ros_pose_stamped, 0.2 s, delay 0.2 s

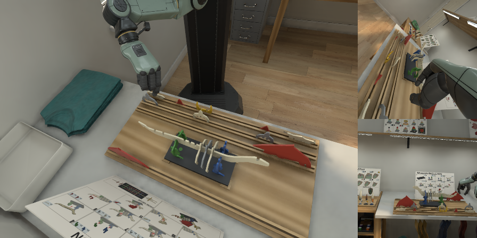R 511 -189 176, 27 -12 -95, 68 73 10, 13, tips 20 34 149, 21 79 150, 8 52 89, -13 49 80. Base. Camera 936 26 656, -52 -17 -84, -10 99 -14
pose: {position: {x: 0.5114, y: -0.1890, z: 0.1760}, orientation: {x: 0.367, y: 0.918, z: -0.006, w: 0.151}}
gripper: {position: 0.0129}
thumb: {thumb_x: 0.0199, thumb_y: 0.0337, thumb_z: 0.1486}
index: {index_x: 0.0209, index_y: 0.0790, index_z: 0.1504}
middle: {middle_x: 0.0079, middle_y: 0.0524, middle_z: 0.0893}
ring: {ring_x: -0.0133, ring_y: 0.0486, ring_z: 0.0796}
base: {forward: 0.0000, left: 0.0000, turn_left: 0.000}

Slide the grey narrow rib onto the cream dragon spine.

pose: {position: {x: 0.4647, y: -0.2336, z: 0.1379}, orientation: {x: 0.222, y: 0.962, z: -0.008, w: 0.157}}
gripper: {position: 0.0131}
thumb: {thumb_x: 0.0200, thumb_y: 0.0332, thumb_z: 0.1486}
index: {index_x: 0.0207, index_y: 0.0793, index_z: 0.1504}
middle: {middle_x: 0.0078, middle_y: 0.0525, middle_z: 0.0894}
ring: {ring_x: -0.0133, ring_y: 0.0485, ring_z: 0.0795}
base: {forward: 0.0002, left: 0.0000, turn_left: 0.000}
